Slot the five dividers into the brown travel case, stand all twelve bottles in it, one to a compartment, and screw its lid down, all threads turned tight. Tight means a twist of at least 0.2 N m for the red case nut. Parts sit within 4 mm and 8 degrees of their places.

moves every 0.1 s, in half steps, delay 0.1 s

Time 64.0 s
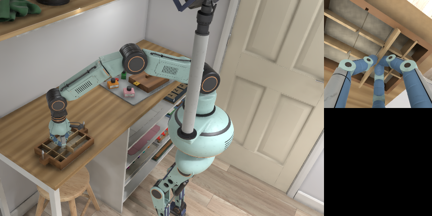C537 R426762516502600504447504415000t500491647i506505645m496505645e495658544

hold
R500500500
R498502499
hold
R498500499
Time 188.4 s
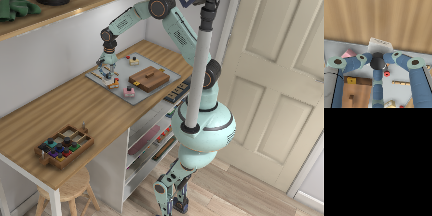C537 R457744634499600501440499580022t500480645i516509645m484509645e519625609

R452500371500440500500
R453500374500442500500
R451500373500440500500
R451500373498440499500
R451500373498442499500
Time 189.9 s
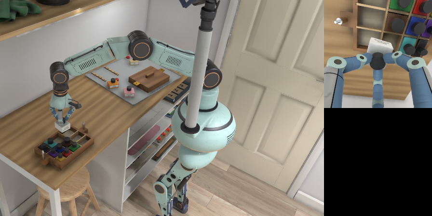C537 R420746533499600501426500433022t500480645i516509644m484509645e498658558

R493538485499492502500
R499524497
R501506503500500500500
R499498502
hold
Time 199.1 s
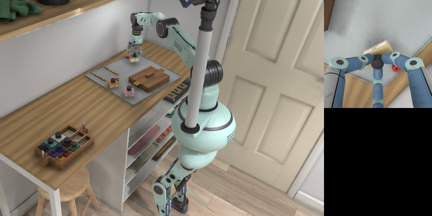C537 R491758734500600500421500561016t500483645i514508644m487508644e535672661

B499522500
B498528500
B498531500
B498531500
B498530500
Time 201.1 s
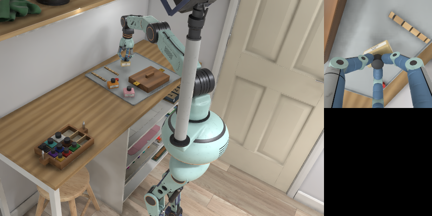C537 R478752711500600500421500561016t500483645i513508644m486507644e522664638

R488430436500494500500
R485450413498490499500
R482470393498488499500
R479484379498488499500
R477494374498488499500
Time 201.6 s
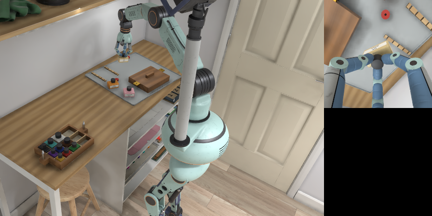C537 R474738688499600501416499554016t500483645i513508644m486507644e522637622

R477498372498486499500
R477500372498486499500
R475500371498486499500
R477500374498488499500
R477500372498488499500
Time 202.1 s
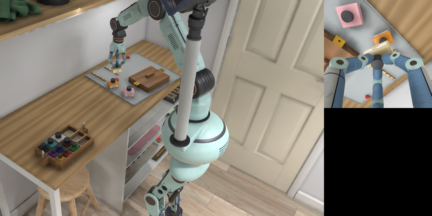C537 R468737653500600501410499543016t500483645i513508644m486507644e521622603

R477500372498486499500i483490489m518489488
R475500371498486499500
R475500371498488499500
R477500372498488499500
R477500372498486499500
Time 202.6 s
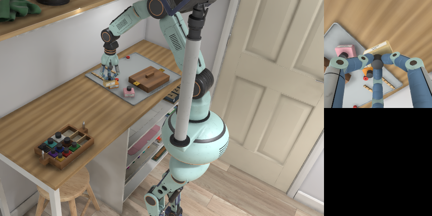C537 R462737617500600501405500531016t500483645i513508644m486507644e519615586

R477500372498486499500
R477500374497486501500
R475500373497486501500
R475500371498488499500
R476500369498488499500
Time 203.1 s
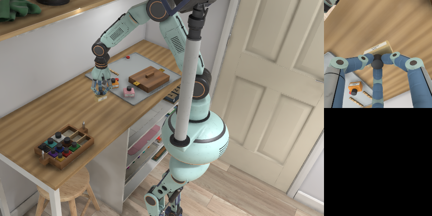C537 R456737582500600501402500519016t500483645i513508644m486507644e517613571

R474500369497486501500
R475500371497486501500
R476504380498488499500
R477508389498488499500
R481518408498490499500
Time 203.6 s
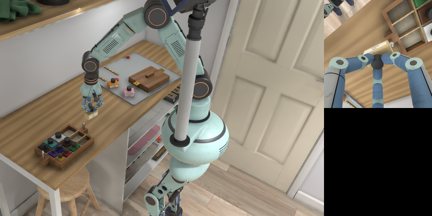C537 R450738548501600501400501507016t500483645i513508644m486507644e512616556

R484526423497492501500
R487540438497494501500
R492552454
R495552473500498500500
R498542489
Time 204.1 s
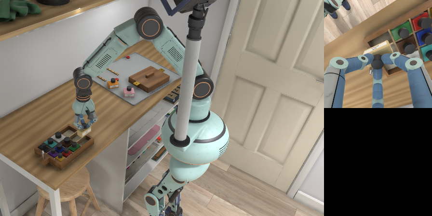C537 R447748530501600500400501501016t500483645i513508644m486507644e504624548

R499522497
hold
hold
hold
R499504502501498498500
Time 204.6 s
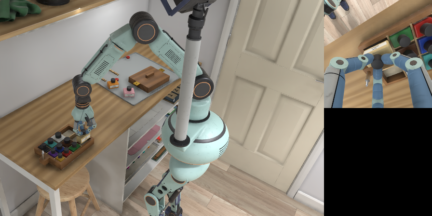C537 R447752529501600500400501500016t500483645i513508644m486507644e503626547

R499506502503496497500
R500508500
R501510498
R500510500
R500510500
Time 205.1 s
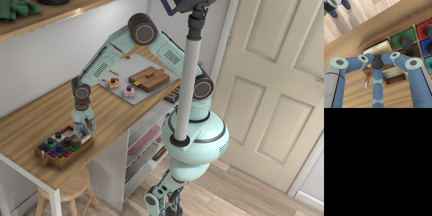C537 R447755529502600502400502499016t500483645i513508644m486507644e501627547

R500510500
R500512500
R500512500
R500510500
R500510500
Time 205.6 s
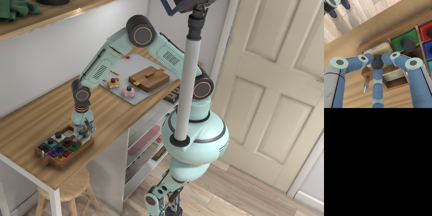C537 R447758529502600502400502499016t500483645i513508644m486507644e500629546

R500510500
R500510500
R500510500
R500508500
R500508500t500510495i487493492m515492491
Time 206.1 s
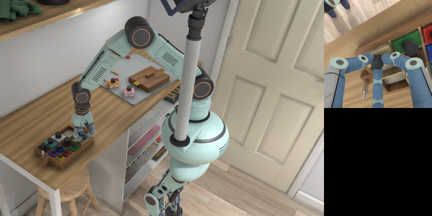C537 R447761529502600502400502499016t500483645i513508644m486507644e499631546

Rt500504499i495497498m505497498
R500500500t500499500i501500500m499500500
Rt500498500i501501500m498501500
hold
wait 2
R499478502
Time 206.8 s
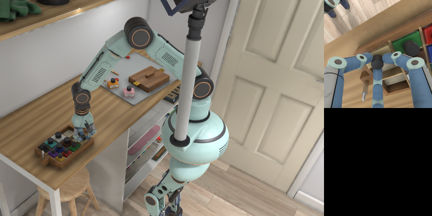C537 R447761529502600502400502499021t500481645i515509644m484509645e498631546

R502456507500502500500t500495500i505503500m496502500
R505444532500512500500t500493501i507504501m494504501
R509446563500526500500i507504502m494504502
R514464595499538502500t500496501i505503502m495503502
R516486617499548502500t500498501m497502501
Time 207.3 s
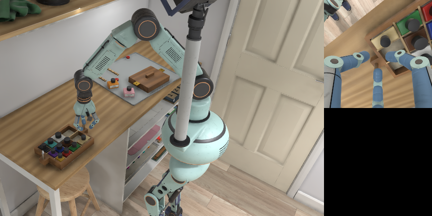C537 R449749542501600501401501517035t500474646i522513646m478512646e506622554

R518496628500554500500
R518498630502554501500
R519500631502554501500
R519500631502554501500i501500500
R519502631502554501500
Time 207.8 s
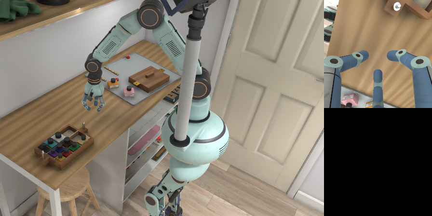C537 R454748578501600500422500563038t500473646i523513646m476513646e509619572

R519502633502554501500
R519500633502554501500
R519500633502554501500
R518500630500554500500
R519500633500556500500
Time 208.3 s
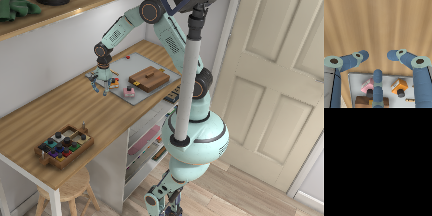C537 R458748614500600499464501593039t500473647i524513646m476513646e512621590

R519500631503554499500
R518500628502552501500
R518500628502552501500
R518502624502550501500
R515512602502542501500
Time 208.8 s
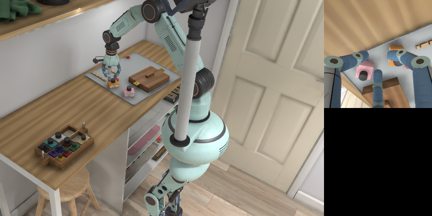C537 R463748649500600499514501599039t500473647i524513646m476513646e515629607

R511524579502534501500
R504532542502518501500
R499536515
R499524502
R501508498501500498500
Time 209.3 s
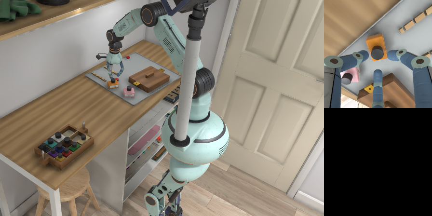C537 R465756661500600500529501596039t500473647i524513646m476513646e513637615

hold
R500500500500500500500
R500502500
R500518500
R499534497t500506500i495498500m505497500
R498538499t500503500i498499500m502499500
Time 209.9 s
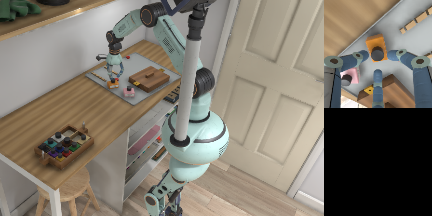C537 R465760660500600500530500595037t500474647i523513646m477513646e512639615

R500532500t500508497i490495496m510494496
R500518500t500505500i496498500m504498500
hold
Rt500501500i499500500m501499500
Rt500507496i489493494m511493494
